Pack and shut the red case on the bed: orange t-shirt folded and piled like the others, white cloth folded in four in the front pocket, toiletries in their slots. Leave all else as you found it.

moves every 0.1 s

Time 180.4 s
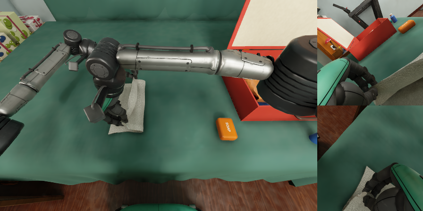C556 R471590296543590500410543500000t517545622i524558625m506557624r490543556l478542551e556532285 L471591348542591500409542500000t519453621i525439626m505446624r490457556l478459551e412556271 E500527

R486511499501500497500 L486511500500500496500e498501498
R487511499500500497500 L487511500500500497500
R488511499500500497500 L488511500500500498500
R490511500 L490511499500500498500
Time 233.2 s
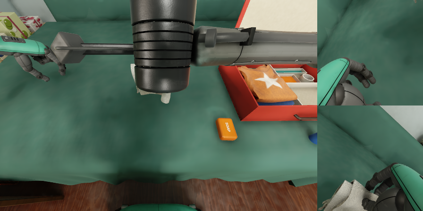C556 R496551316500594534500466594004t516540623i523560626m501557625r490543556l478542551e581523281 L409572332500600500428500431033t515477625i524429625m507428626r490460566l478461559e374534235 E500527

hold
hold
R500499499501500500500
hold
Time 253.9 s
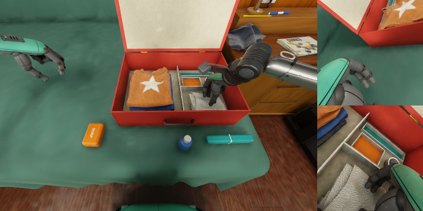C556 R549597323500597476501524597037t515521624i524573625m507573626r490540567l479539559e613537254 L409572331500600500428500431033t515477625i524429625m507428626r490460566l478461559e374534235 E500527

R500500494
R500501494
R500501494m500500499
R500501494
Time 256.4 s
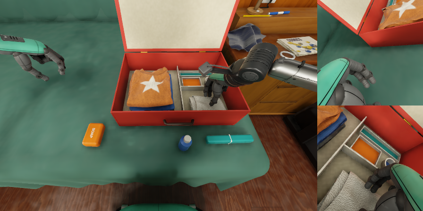C556 R549594322500598481502519598037t515521624i524573625m506573626r490540567l479539559e614537253 L409572331500600500428500431033t515477625i524429625m507428626r490460566l478461559e374534235 E500527

R500501506501502500500
R500501505501502500500
R500502505
R500503503500501500500
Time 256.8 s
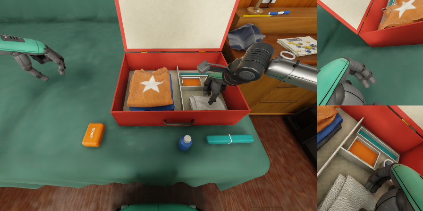C556 R549595325499598482505518598037t515521624i524573625m506573626r490540567l479539559e613537254 L409572331500600500428500431033t515477625i524429625m507428626r490460566l478461559e374534235 E500527

R499504501
R499504500
R500505500
R501506500
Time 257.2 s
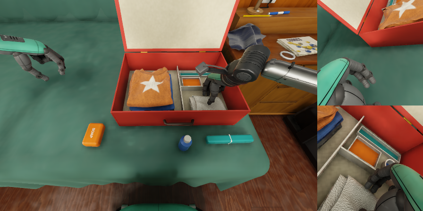C556 R548597325499598482505518598037t515521624i524573625m506573626r490540567l479539559e613538254 L409572331500600500428500431033t515477625i524429625m507428626r490460566l478461559e374534235 E500527

R500506500
R500505500
R500504500
R500503500
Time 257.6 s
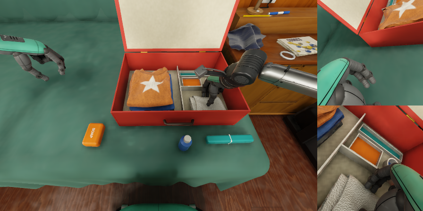C556 R548599325499598482505518598038t515520624i524573625m506573626r490540567l479539559e613539254 L409572331500600500428500431033t515477625i524429625m507428626r490460566l478461559e374534235 E500527

R500501500
hold
Rt500501500
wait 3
R500502499
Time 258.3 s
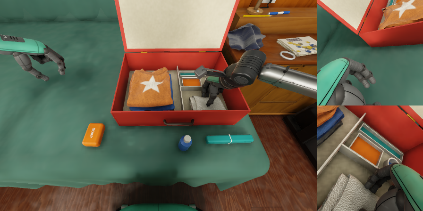C556 R548600325499598482505518598037t515520625i524573625m506573626r490540567l479539559e613539254 L409572331500600500428500431033t515477625i524429625m507428626r490460566l478461559e374534235 E500527

R500503499
R500503499
R500502500
R500502500
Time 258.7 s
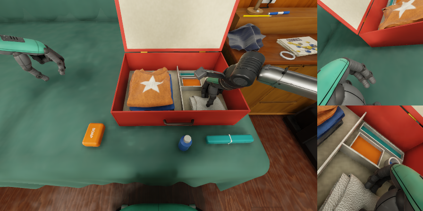C556 R548601325499598482505518598038t515520625i524573625m506573626r490540567l479539559e613539254 L409572331500600500428500431033t515477625i524429625m507428626r490460566l478461559e374534235 E500527

R500502499
R500502499t501501499m500500499
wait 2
R500502499t501502500
R500503499t501501500i500499500r500500499
Rt501505500i500497500m500498500r500500498l500500499
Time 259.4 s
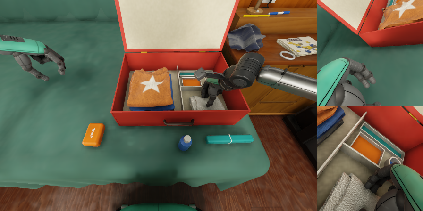C556 R548601325499598482505518598037t515520624i524572625m506573625r490540566l479539559e613539254 L409572331500600500428500431033t515477625i524429625m507428626r490460566l478461559e374534235 E500527

Rt501508499i500496499m500497499r500500497l500500497
Rr500500497
Rt500505500i500498500m500498500r500500497l501500497
Rt500501500i500500501m500500501r500500497
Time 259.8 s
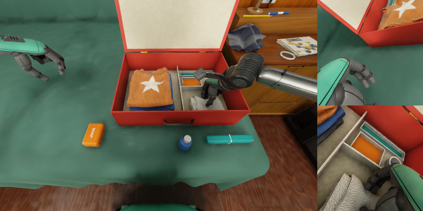C556 R548601325499598482505518598031t515524624i524569625m506570624r490540562l479539556e613539254 L409572331500600500428500431033t515477625i524429625m507428626r490460566l478461559e374534235 E500527

Rr500501498l500501498
Rt500501500l500501499
Rr500501501l500500501
R501502499t500500501m500499501r500500505l500499505
R501502498t500503500i500498500m500499500
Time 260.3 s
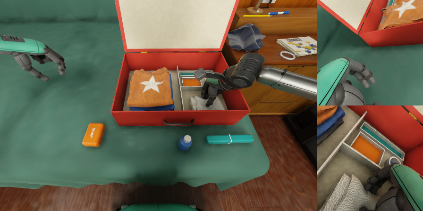C556 R548601325499598482505518598031t515524624i523569625m506570625r490540564l479539558e613539254 L409572331500600500428500431033t515477625i524429625m507428626r490460566l478461559e374534235 E500527

Rt501509499i500495499m500496499r500500501l500500501
R500503497t501516496i499491498m500492497r500500497l501500497
Rt502520494i499489497m499490497
R500502498t502521493i499489497m499491497r500500497l501501498
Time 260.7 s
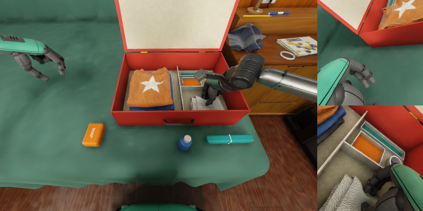C556 R548601324499598482505518598017t515532623i523563624m506564623r490540563l479539556e613540254 L409572331500600500428500431033t515477625i524429625m507428626r490460566l478461559e374534235 E500527

R501502498t502520493i499489497m500492497r500500497l500500498
R501502498t502519493m500492497l500500498
R500503498t503521492i498488496m500491497r500500497l500500498
R500503498t503521492i498487496m499490497l500501498
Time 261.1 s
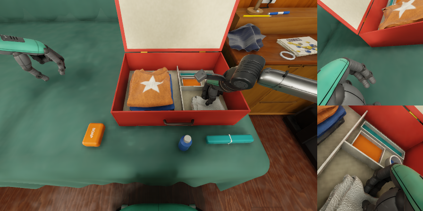C556 R548601324499598482505518598011t515536622i524562624m506562623r491540559l479540554e613539253 L409572331500600500428500431033t515477625i524429625m507428626r490460566l478461559e374534235 E500527

R500503497t503524490i498485495m499489496r499501498l500501498
Rt504525489i498484495m499487495r499501498l500501498
R500503497t504526488i497484494
R500502497t504527488i497483494m500486494r500501499l500501499
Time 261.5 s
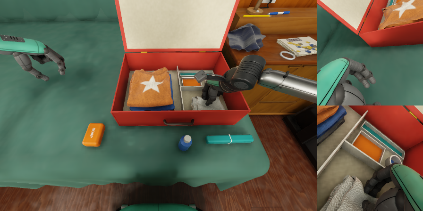C556 R548601323499598482505518598010t515536622i523561625m506561624r490541557l478541551e614539253 L409572331500600500428500431033t515477625i524429625m507428626r490460566l478461559e374534235 E500527

R500503497t504528487i497483494
R500503497i497482494m499486494r500502499
R500503497t504529486i497482493m498485493
R501503497
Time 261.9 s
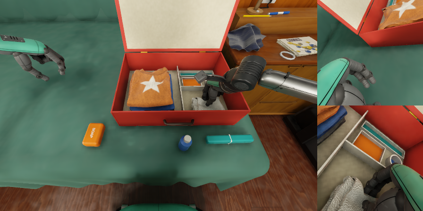C556 R548601323499598482505518598009t514536623i523560625m506560624r490543556l478542551e614539253 L409572331500600500428500431033t515477625i524429625m507428626r490460566l478461559e374534235 E500527

R501503497t505530486
Ri497482493m500485493
hold
hold
Ri498481493
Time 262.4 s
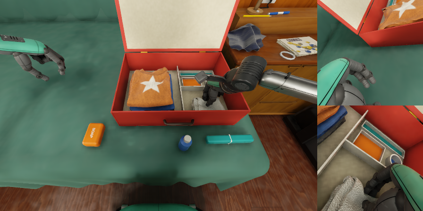C556 R548601322499598482505518598008t515536623i523560625m507560624r490543556l478542551e614539253 L409572331500600500428500431033t515477625i524429625m507428626r490460566l478461559e374534235 E500527

Rm498485493
hold
Rt504532485m499484492
R500503498
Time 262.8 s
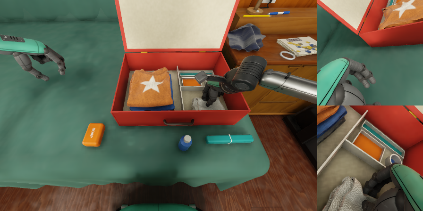C556 R548601322499598482505518598008t515536623i525558626m507559624r490543556l478542551e614539253 L409572331500600500428500431033t515477625i524429625m507428626r490460566l478461559e374534235 E500527

Ri496482492
Rm497484493
hold
hold
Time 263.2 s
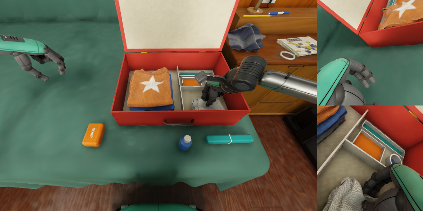C556 R548601322499598482505518598008t515536623i526557625m507559625r490543556l478542551e614539252 L409572331500600500428500431033t515477625i524429625m507428626r490460566l478461559e374534235 E500527

R500497499500500500500t504533484i494482493m498484492
R500494498
R500491498501499500500m499484492
R499488499t505534484i497481492
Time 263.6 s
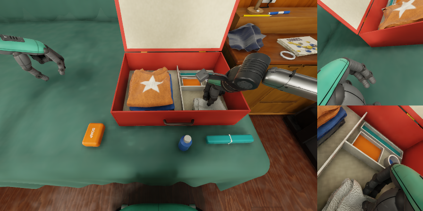C556 R548598322499598483505517598007t514536623i523557626m506558625r490543556l478542551e614539252 L409572331500600500428500431033t515477625i524429625m507428626r490460566l478461559e374534235 E500527

R499485500501499500500i497481492
R499485500501499500500t505534484m499483492
R499484499502499500500t505535483
R499484498
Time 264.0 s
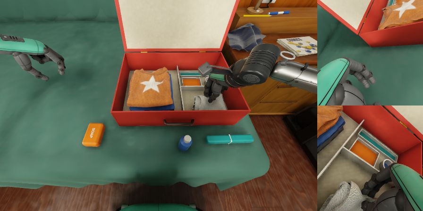C556 R548592322499599485504515599007t515535624i525556626m509558625r490543556l478542551e615537251 L409572331500600500428500431033t515477625i524429625m507428626r490460566l478461559e374534235 E500527

R500483497501499500500i494482492
R499483497502498499500
R499483495i497481492
R498483494502499500500t505536483
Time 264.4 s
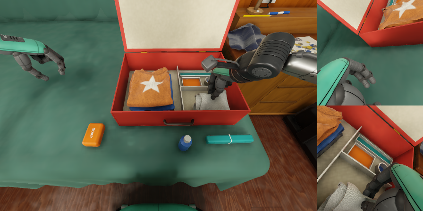C556 R548585320500599487502513599006t515535624i524554625m509557625r490543556l478542551e616535251 L409572331500600500428500431033t515477625i524429625m507428626r490460566l478461559e374534235 E500527

R498483493502499500500
R499483493502499500500t504538482m496483491
R499484493501499500500
R499484493i492487494
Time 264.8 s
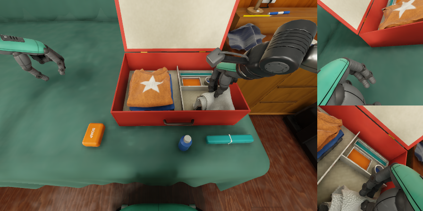C556 R547579318500599490501510599005t515534625i528551624m510557625r490543556l478542551e617533249 L409572331500600500428500431033t515477625i524429625m507428626r490460566l478461559e374534235 E500527

R499485494m495482491
R499486494i493485493e503492498
R499487494i495483493
R499487494
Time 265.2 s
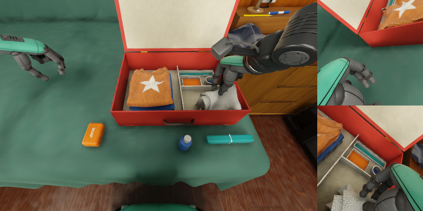C556 R547572315500599490501510599003t511535625i527550624m500556625r490543556l478542551e618530248 L409572331500600500428500431033t515477625i524429625m507428626r490460566l478461559e374534235 E500527

R499488495i493487494
R500490496
R500494497
Ri495485493
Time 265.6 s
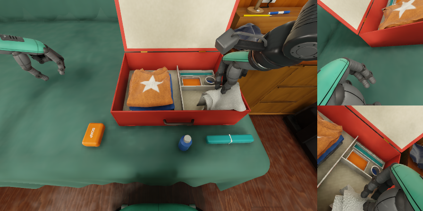C556 R546569313500599490501510599003t511535624i524551625m500556625r490543556l478542551e618529248 L409572331500600500428500431033t515477625i524429625m507428626r490460566l478461559e374534235 E500527

hold
hold
Rt508538482i495485492
hold
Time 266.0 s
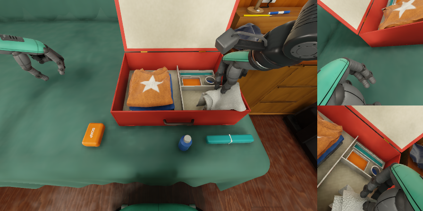C556 R546569313500599489501511599002t511536625i526550625m500556625r490543556l478542551e618529248 L409572331500600500428500431033t515477625i524429625m507428626r490460566l478461559e374534235 E500527

hold
Ri493488494
hold
hold
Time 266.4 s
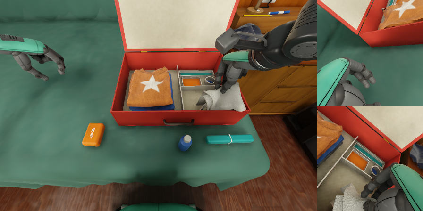C556 R546569313500599489501511599002t511537624i524551625m500557626r490543556l478542551e618529248 L409572331500600500428500431033t515477625i524429625m507428626r490460566l478461559e374534235 E500527

Ri495485493
hold
hold
Ri493488494
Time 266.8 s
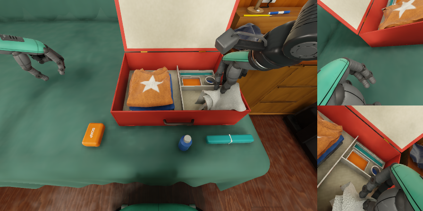C556 R546569313500599489501511599001t512537625i527549624m500557626r490543556l478542551e618529248 L409572331500600500428500431033t515477625i524429625m507428626r490460566l478461559e374534235 E500527

hold
hold
hold
hold
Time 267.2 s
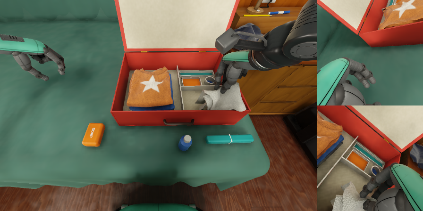C556 R546569313500599489501511599001t511537624i526549625m500557626r490543556l478542551e618529248 L409572331500600500428500431033t515477625i524429625m507428626r490460566l478461559e374534235 E500527

hold
hold
hold
hold
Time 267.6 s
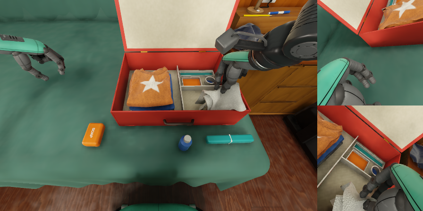C556 R546569313500599489501511599001t511537624i526549625m500557626r490543556l478542551e618529248 L409572331500600500428500431033t515477625i524429625m507428626r490460566l478461559e374534235 E500527

hold
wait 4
R500500500498500500500
R499500500495500501500
R499501500493500501500
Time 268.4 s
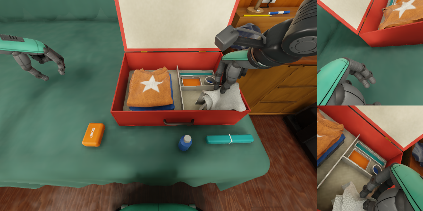C556 R546569313500599485500515599001t511537624i526549625m500557626r490543556l478542551e618529249 L409572331500600500428500431033t515477625i524429625m507428626r490460566l478461559e374534235 E500527

R500502500492500500500
R499502500491500500500
R499503499490500500500
R499504499490500500500
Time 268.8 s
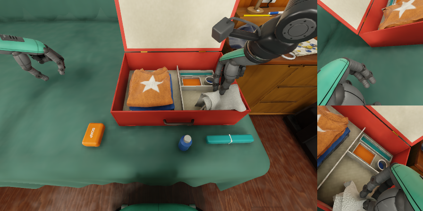C556 R546570313500596472500528596001t512537624i526550625m500557626r490543556l478542551e615530252 L409572331500600500428500431033t515477625i524429625m507428626r490460566l478461559e374534235 E500527

R499505499490500500500
R499505499490500500500
R499505499490500500500
R499505499491500500500
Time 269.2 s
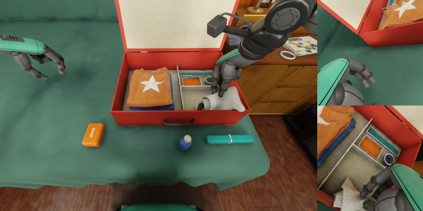C556 R546572312500592460500540592001t512538624i526550625m500556625r490543556l478542551e613531256 L409572331500600500428500431033t515477625i524429625m507428626r490460566l478461559e374534235 E500527

R500506499493500500500
R500506499494500500500
R499506499494500500500
R499505499495500500500
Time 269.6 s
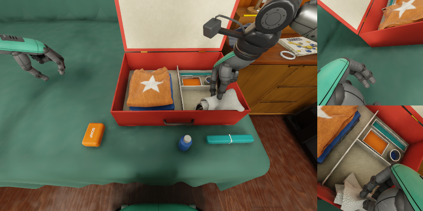C556 R545575311500587450500550587000t512538624i526550625m500556625r490543556l478542551e611532259 L409572331500600500428500431033t515477625i524429625m507428626r490460566l478461559e374534235 E500527

R500505499495500500500
R500505499495500500500
R500506499495500500500
R500504499
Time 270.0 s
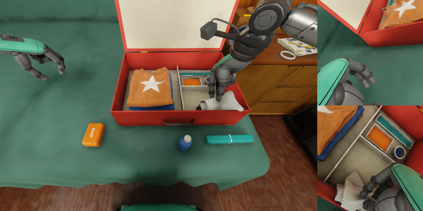C556 R545577311500583444500556583000t512538624i526550625m500556625r490543556l478542551e609533260 L409572331500600500428500431033t515477625i524429625m507428626r490460566l478461559e374534235 E500527

R500502499498500500500
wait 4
R500499500
hold
hold
R500495500501500500500
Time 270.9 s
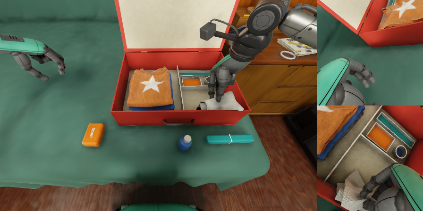C556 R545577311500583444500556583000t512538624i526550625m500556625r490543556l478542551e609533261 L409572331500600500428500431033t515477625i524429625m507428626r490460566l478461559e374534235 E500527

R500490499502500500500
R501487499503500500500e503492497
R501486499503500500500t507535482
R501485499503500500500
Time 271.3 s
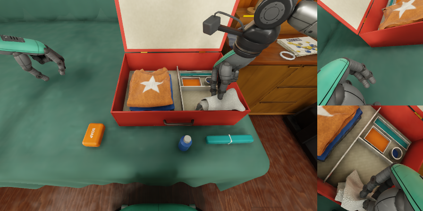C556 R545573311500585447500553585000t512538624i526550625m500556625r490543556l478542551e610531260 L409572331500600500428500431033t515477625i524429625m507428626r490460566l478461559e374534235 E500527

R501485498503500500500
R501483499503500500500
R501482498502500500500i493487493
R501482498502500500500
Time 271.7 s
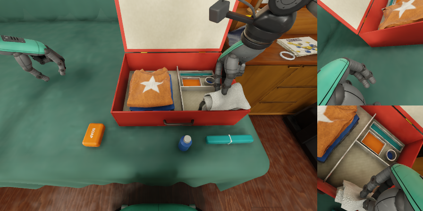C556 R546567310500587450500550587000t512538624i524551625m500556625r490543556l478542551e611529259 L409572331500600500428500431033t515477625i524429625m507428626r490460566l478461559e374534235 E500527

R501481498503500500500i496485492
R501479497i501483492
R501478495502500500500
R501476493502500500500
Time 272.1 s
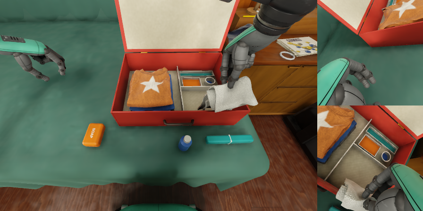C556 R546559309500589453500547589000t513539624i523552625m500556625r490543556l478542551e611526259 L409572331500600500428500431033t515477625i524429625m507428626r490460566l478461559e374534235 E500527

R501475491502500500500
R500477489502500500500
R500480488e503489496
R501487487501500500500e503491495
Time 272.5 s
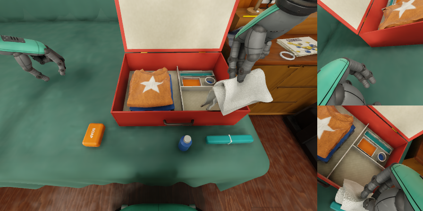C556 R546550306500590456500544590000t513539624i524551625m500556625r490543556l478542551e612523257 L409572331500600500428500431033t515477625i524429625m507428626r490460566l478461559e374534235 E500527

R501493487
R501498484
R500502480
R500505478
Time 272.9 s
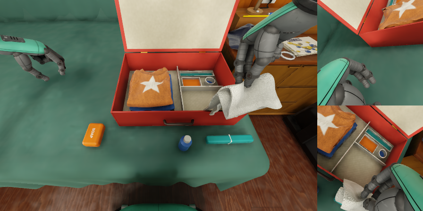C556 R547548298500590457500543590000t513539624i524551625m500556625r490543556l478542551e615522253 L409572331500600500428500431033t515477625i524429625m507428626r490460566l478461559e374534235 E500527

R500507479
R501508483
R500509487
R500510493
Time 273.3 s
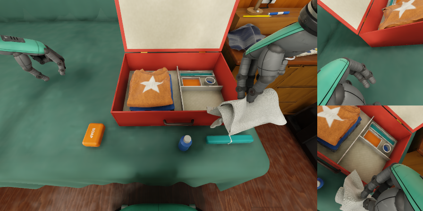C556 R547551291499590457500543590000t513539624i524551625m500556625r490543556l478542551e618523249 L409572331500600500428500431033t515477625i524429625m507428626r490460566l478461559e374534235 E500527

R500510498
R500512500
R500514500
R500514501
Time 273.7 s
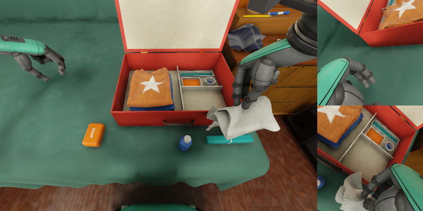C556 R547557291499590457500543590000t513539624i524551625m500556625r490543556l478542551e618525248 L409572331500600500428500431033t515477625i524429625m507428626r490460566l478461559e374534235 E500527

R500514502
R500514502
R500513502
R500508501
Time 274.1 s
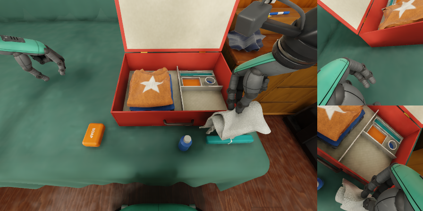C556 R547562291499590456500544590000t513539624i524551625m500556625r490543556l478542551e619527247 L409572331500600500428500431033t515477625i524429625m507428626r490460566l478461559e374534235 E500527

hold
R500500500
hold
hold
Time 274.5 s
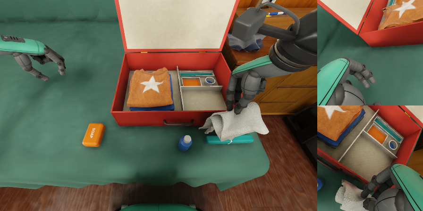C556 R547564292499590457500543590000t513539624i524551625m500556625r490543556l478542551e619527247 L409572331500600500428500431033t515477625i524429625m507428626r490460566l478461559e374534235 E500527

hold
R501499500
hold
hold
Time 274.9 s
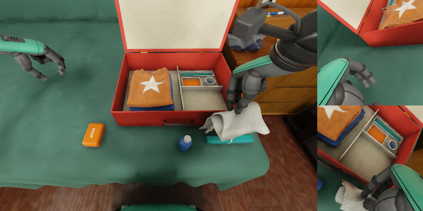C556 R547563292499590457500543590000t513539624i524551625m500556625r490543556l478542551e619527247 L409572331500600500428500431033t515477625i524429625m507428626r490460566l478461559e374534235 E500527

hold
hold
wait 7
R500500502
R500501504
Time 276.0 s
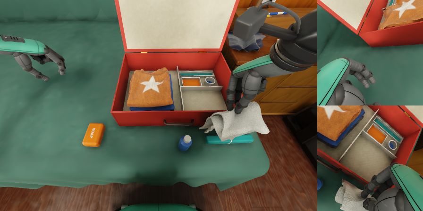C556 R547563292499590457500543590000t513539624i524551625m500556625r490543556l478542551e619527247 L409572331500600500428500431033t515477625i524429625m507428626r490460566l478461559e374534235 E500527

R500502506
R499502505
R499502505
R500502505
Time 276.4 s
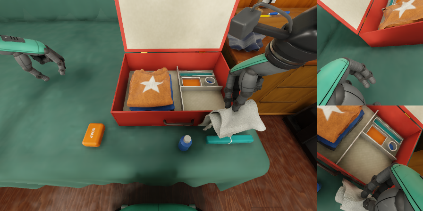C556 R547564294499590457500543590000t513539624i524551625m500556625r490543556l478542551e618528248 L409572331500600500428500431033t515477625i524429625m507428626r490460566l478461559e374534235 E500527

R500502505
R500502505
R499502505
R499502505
